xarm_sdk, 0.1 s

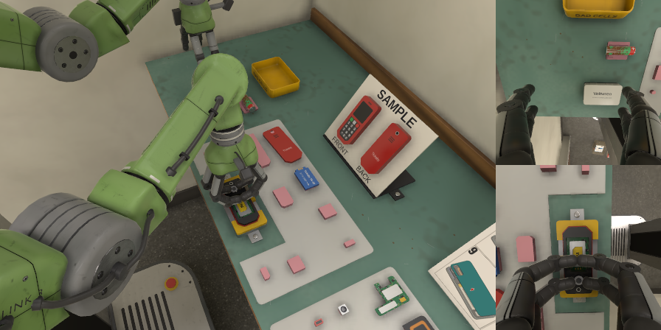R 360 5 26, 0 -20 -98, -100 0 0, 0, tips 18 -8 130, 18 5 130, -18 13 130, -18 -12 131. L 418 365 105, 0 0 -100, 0 -100 0, 126, tips 18 74 147, 18 -74 147, -18 -74 147, -18 74 147. Base. Camera 234 -349 605, 24 57 -79, 91 -41 -1
right.set_servo_cartesian([360.1, 5.3, 26.5, 179.9, -11.8, -89.8])
right.set_gripper_position(0)
right.move_thumb(18.4, -7.6, 129.8)
right.move_index(18.4, 5.4, 129.8)
right.move_middle(-18.4, 12.9, 130.4)
right.move_ring(-18.4, -12.4, 130.8)
left.set_servo_cartesian([418.2, 364.8, 105.4, 180.0, 0.1, 0.0])
left.set_gripper_position(850)
left.move_thumb(18.4, 74.0, 146.6)
left.move_index(18.4, -74.1, 146.5)
left.move_middle(-18.4, -74.1, 146.5)
left.move_ring(-18.4, 74.1, 146.5)
base.move(0.0, 0.0, 0.0)

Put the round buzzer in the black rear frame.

right.set_servo_cartesian([360.9, 5.1, 25.2, 179.9, -11.8, -89.8])
right.set_gripper_position(1)
right.move_thumb(18.4, -6.1, 129.1)
right.move_index(18.4, 3.2, 128.1)
right.move_middle(-18.4, 9.3, 128.4)
right.move_ring(-18.4, -7.6, 128.5)
left.set_servo_cartesian([418.1, 364.6, 105.5, 179.9, 0.1, 0.0])
base.move(-0.1, -0.1, 0.0)
